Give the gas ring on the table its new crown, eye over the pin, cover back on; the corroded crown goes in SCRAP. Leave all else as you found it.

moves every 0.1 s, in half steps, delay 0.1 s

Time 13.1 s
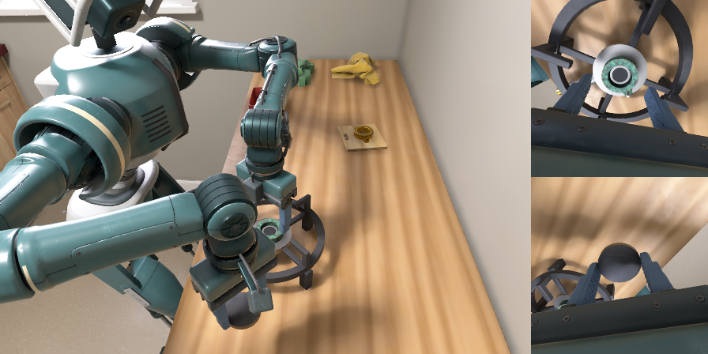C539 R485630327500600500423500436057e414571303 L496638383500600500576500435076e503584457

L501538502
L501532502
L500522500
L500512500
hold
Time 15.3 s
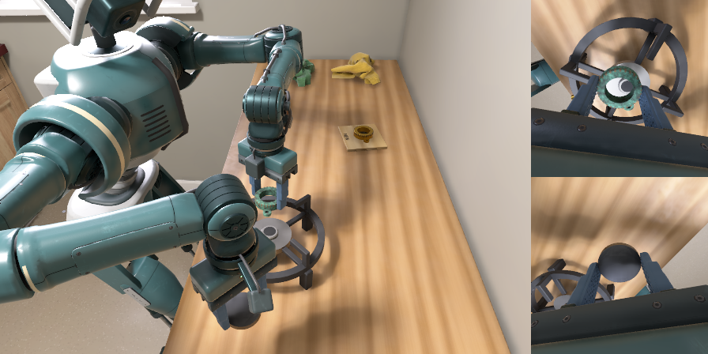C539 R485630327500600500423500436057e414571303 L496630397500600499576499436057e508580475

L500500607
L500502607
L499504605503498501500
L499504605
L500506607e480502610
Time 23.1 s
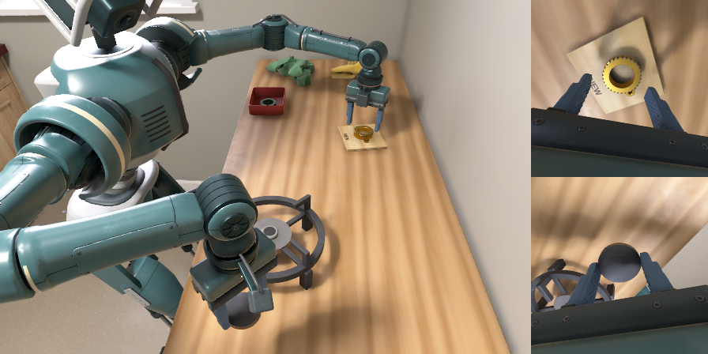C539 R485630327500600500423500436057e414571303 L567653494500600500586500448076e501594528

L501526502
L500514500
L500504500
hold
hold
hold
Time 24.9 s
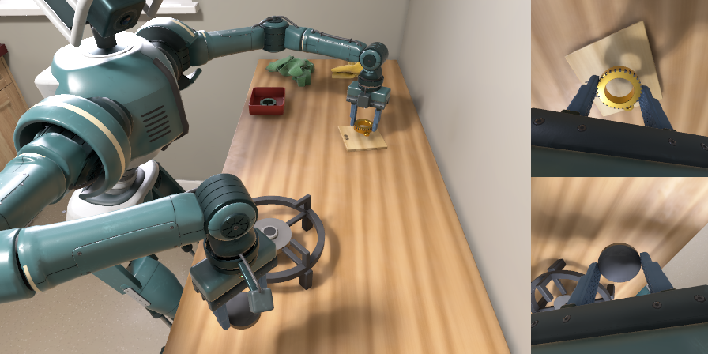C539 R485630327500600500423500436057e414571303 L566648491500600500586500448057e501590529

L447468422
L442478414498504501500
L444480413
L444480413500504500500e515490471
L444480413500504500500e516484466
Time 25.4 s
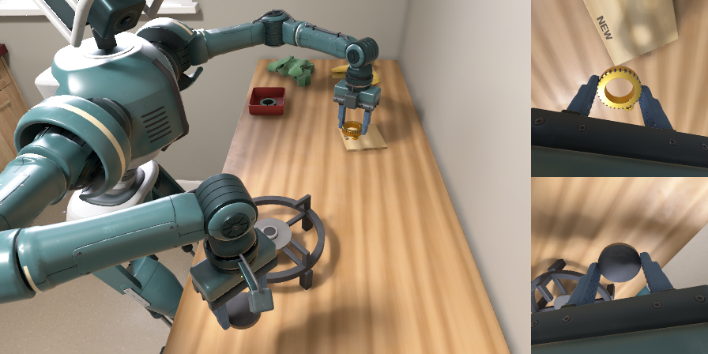C539 R485630327500600500423500436057e414571303 L551640469500600500584500446057e503588525

L443478411498504501500
L441480412498504501500
L442478414500504500500
L444478413500504500500
L444480413498504501500
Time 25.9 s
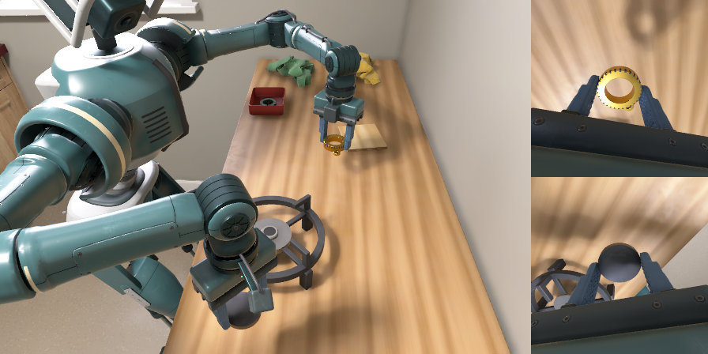C539 R485630327500600500423500436057e414571303 L535635444500600500582500442057e508585512

L442482414498504501500e514484434
L442482414500506500500e511480429
L444484413
L443490411498504501500
L443490411498504501500
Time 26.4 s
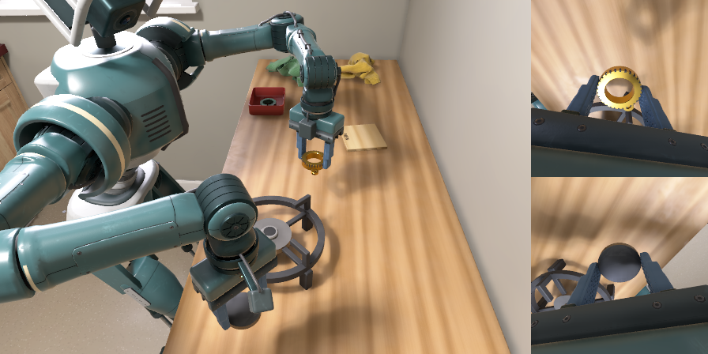C539 R485630327500600500423500436057e414571303 L520630419500600500579500439057e510581491

L441494412500504500500
L443496411500504500500
L443498411498504501500e483492414
L445502414498504501500
L452514426499504498500
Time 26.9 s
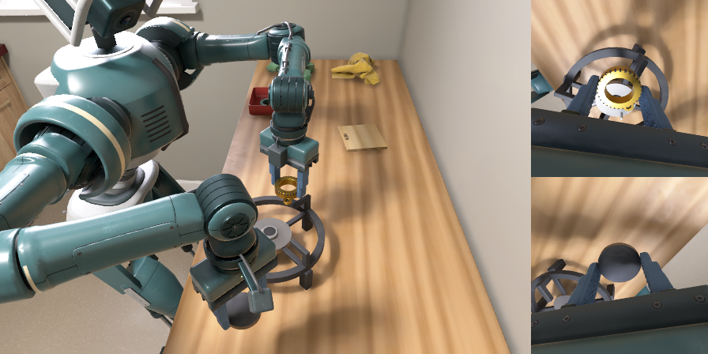C539 R485630327500600500423500436057e414571303 L504630394499600500577501436057e506580467

L460528442
L476536466
L490536485
L499522498
L500506500
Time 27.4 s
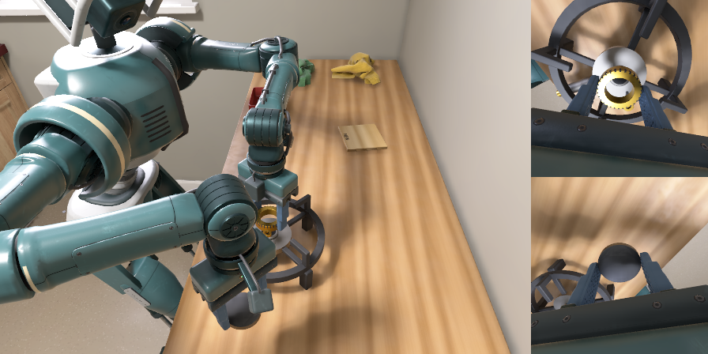C539 R485630327500600500423500436057e414571303 L496638383500600500576500435057e503585458

L500498500
hold
hold
L500502500
L500508500
L500510500
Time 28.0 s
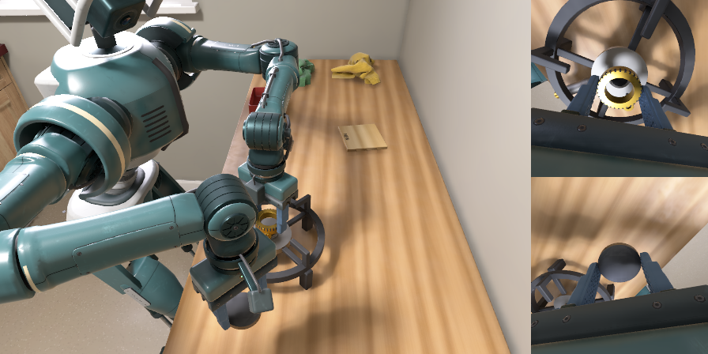C539 R485630327500600500423500436057e414571303 L496639383500600500576500435057e503585458

L500510500
L498510501
L498510501
L500508500
L500508500
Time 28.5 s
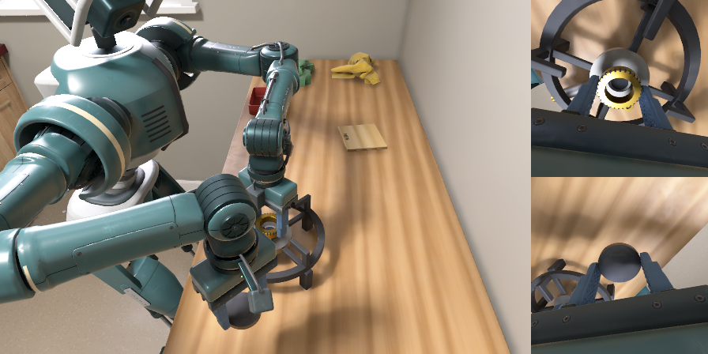C539 R485630327500600500423500436057e414571303 L496642383500600500576500435057e503587458

L500508500
L500510500
L500510500
L500508500
hold
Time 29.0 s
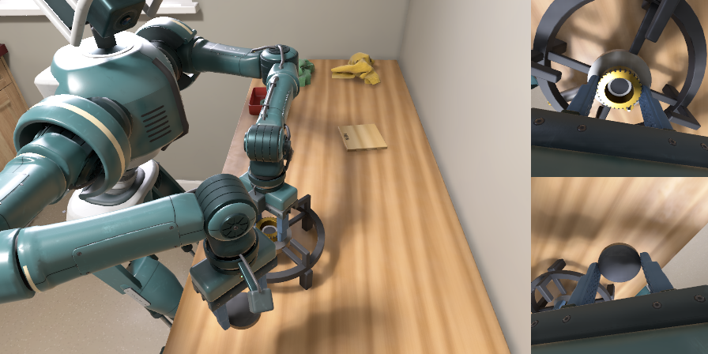C539 R485630327500600500423500436057e414571303 L496645383500600500576500435057e503588458

hold
hold
L498500501500500500519
hold
L500500500
hold
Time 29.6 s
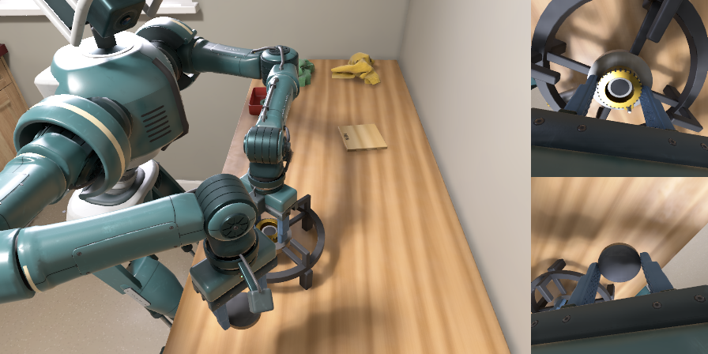C539 R485630327500600500423500436057e414571303 L496645383500600500576500435070e504589458

hold
hold
L500490500
L500474500
L500456504e502474506
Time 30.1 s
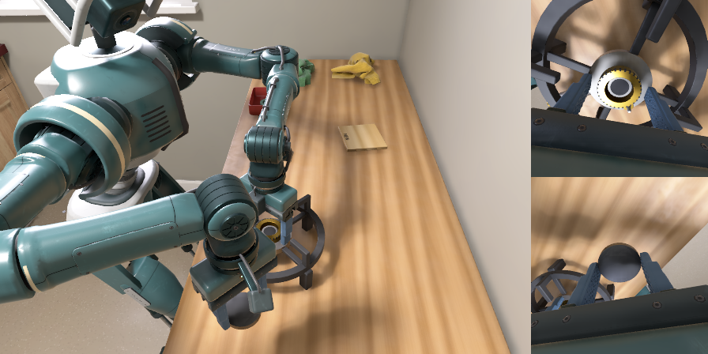C539 R485630327500600500423500436057e414571303 L496644383500600500576500435076e503587458

L502442511e503464512
R502498511 L507444529e510466530
R505496530 L510456553
R511494557 L515470576
R514494581 L519482588
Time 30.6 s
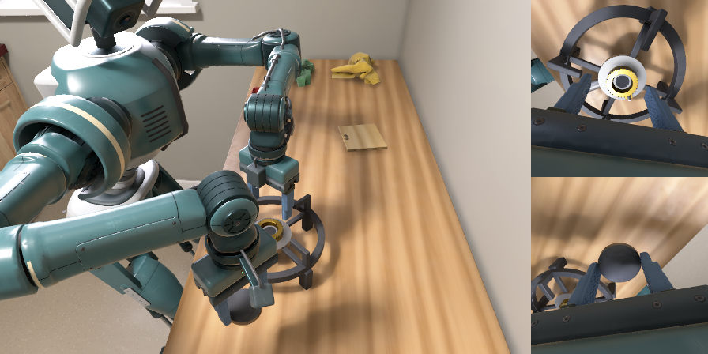C539 R486629332500600500423500436057e418567304 L498630392500600500576500435076e507580469

R518496595 L520488594
R520496601e568450532 L519490597
R518498602e573456539 L519490597
R517498603e575458547 L518490595
R519500604e577460553 L517490593
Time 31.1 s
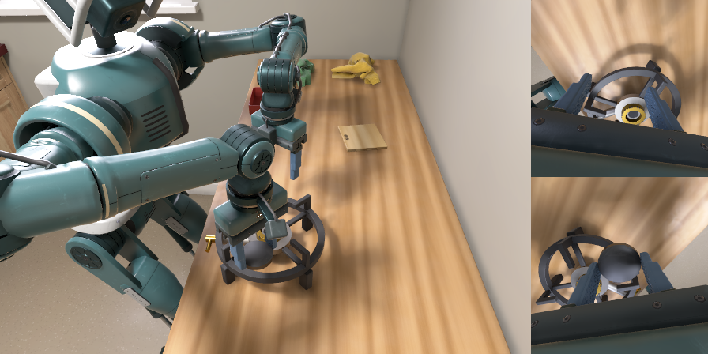C539 R491629358500600499423500436057e437553314 L503627418500600499576499435076e510580496

R518502602e577466560 L517492589
R516514587 L513494572
R512534563 L511494550
R508546538 L506496527
R505544516 L502500511
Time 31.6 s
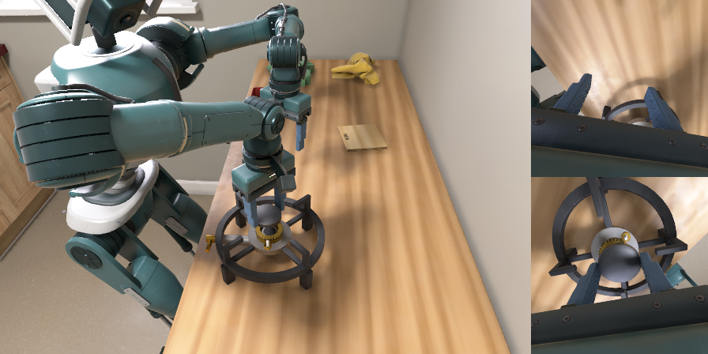C539 R495634381500600500423500436057e454548328 L507625438500600499576500435076e507581513

R502530503
L500500500
R500500500
hold
hold
hold
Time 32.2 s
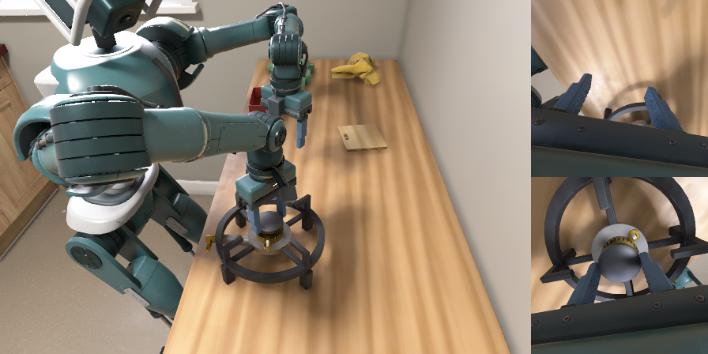C539 R495640382501600500423500436057e456550328 L507625439500600500576500435076e507581513

hold
L499500498
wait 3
R500502500
R499506498
R499508498
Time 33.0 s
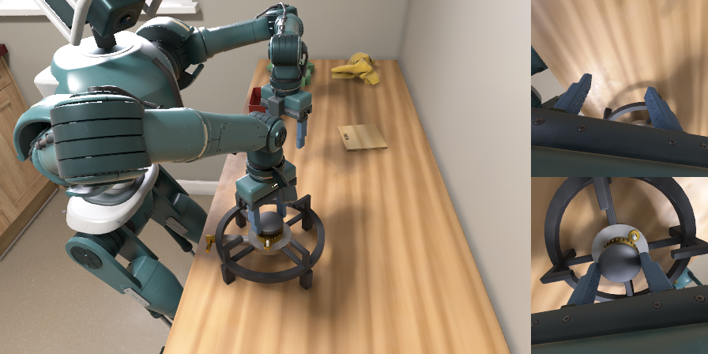C539 R495640382501600500423500436057e457550328 L507625438500600500576500435076e507581513

R500510500
R500510500
R500510500
R500508500
hold
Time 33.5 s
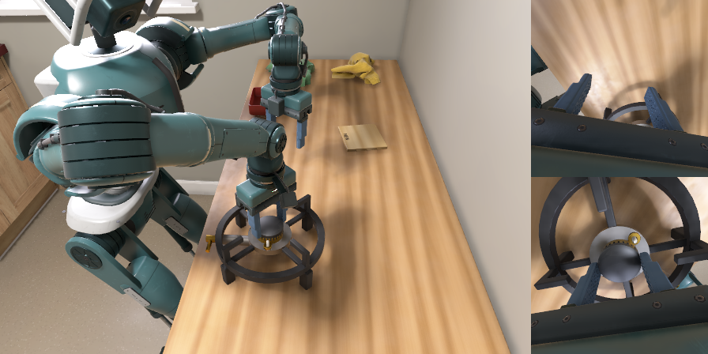C539 R495643382500600500423500436057e458551329 L507625438500600500576500435076e507581513

R500498500
hold
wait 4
R500500500500500500519
hold
hold
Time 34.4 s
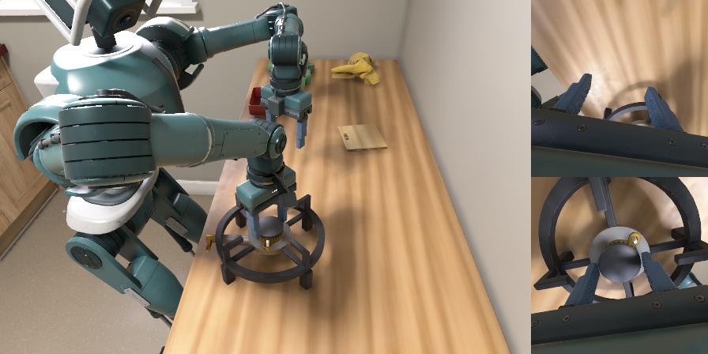C539 R495643382501600500423501436070e458551329 L507625438500600500576500435076e507581513

hold
R500498500
R498484501
R500464500
R498442497
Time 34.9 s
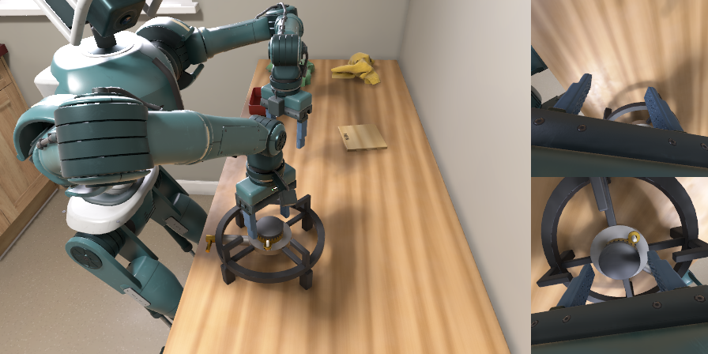C539 R495639382501600500423501436076e456549328 L507625438500600500576500435076e507581513

R498426489
R495422482
R494428475
R495446477
R498466482499500503500
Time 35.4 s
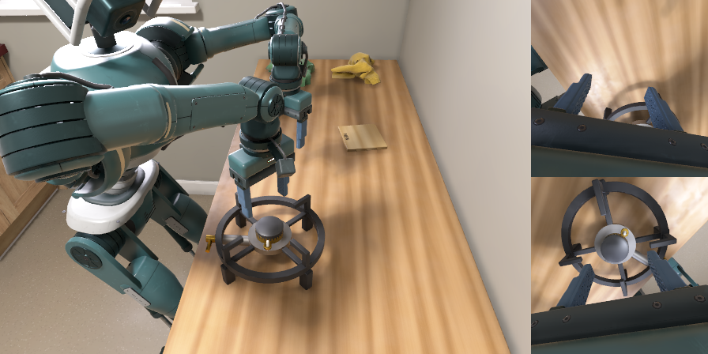C539 R494620377501600500423501436076e445544324 L507625438500600500576500435076e507581513

R499484491
hold
hold
hold
hold
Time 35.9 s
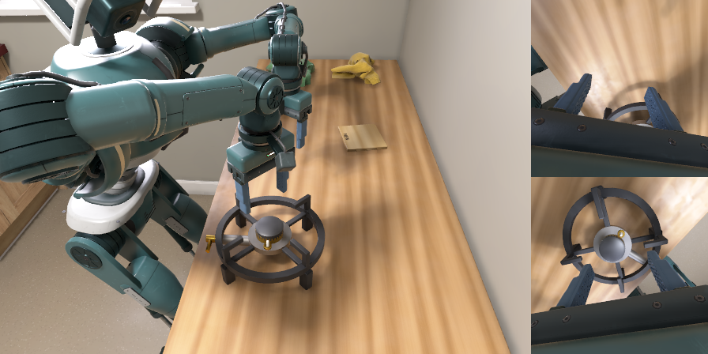C539 R494618376500600500423500436076e444544324 L507625438500600500576500435076e507581513

hold
hold
hold
hold
hold
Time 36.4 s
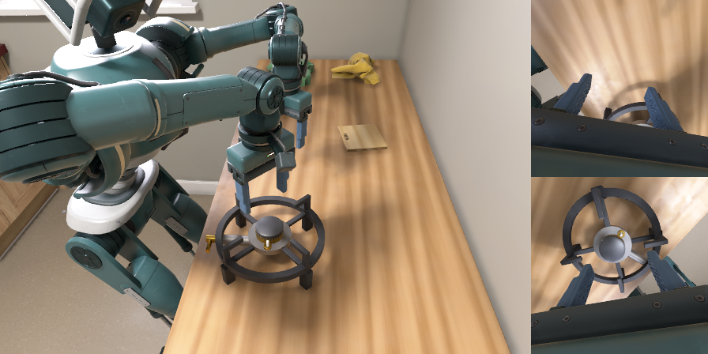C539 R494618376500600500423500436076e444544324 L507625438500600500576500435076e507581513

done
